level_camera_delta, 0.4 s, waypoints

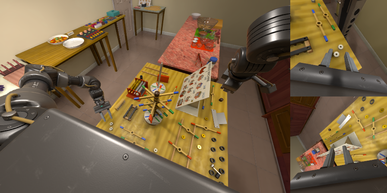R 393 340 304, 42 86 28, -60 49 -63, 26. L -278 682 293, 33 71 -63, -88 0 -47, 38. Base. Head 22 54. Camera 760, 0 81 59, 100 0 0

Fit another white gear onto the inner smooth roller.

R500500500 L509556485500500500500 B500500500 E500500
